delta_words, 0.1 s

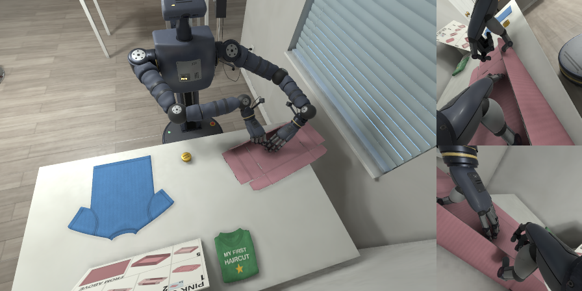R 244 850 563, 11 98 -17, 53 -20 -82, 24, tips 20 20 105, 16 74 108, 6 43 74, -10 40 66, -22 39 60. L 375 901 602, 0 100 -1, 84 1 54, 96, tips 15 37 105, 27 -134 107, 7 -144 108, -17 -141 101, -36 -122 88. Base. Camera 1677, 4 85 53, 100 -5 0

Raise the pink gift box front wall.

R away 1 tipaway 0 close 1t500500500i500500500m500500500r500500500l500500500 L right 1 down 15 away 4 tipaway 2 cw 1 tipright 1t501499501i501505504m504511508r500500500l500500499
